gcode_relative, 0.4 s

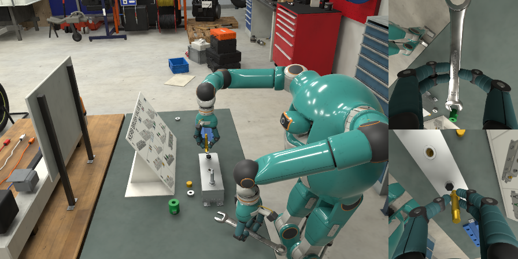R 474 -94 123, 0 0 -100, 82 -58 0, 10, tips 0 -13 145, 12 13 146, -12 14 146. L 461 375 103, -11 -9 -99, 79 59 -14, 12, tips 0 17 130, 12 -13 131, -12 -12 131. Base. Camera 732 1007 830, -16 -86 -49, -98 20 -4

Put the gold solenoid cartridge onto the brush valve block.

T1 G91 G1 X8.9 Y79.3 Z-7.8 A-0.1 B-0.2 C20.9 S0.0
T2 G91 G1 X0.0 Y0.0 Z0.0 A0.0 B0.0 C0.0 S0.0
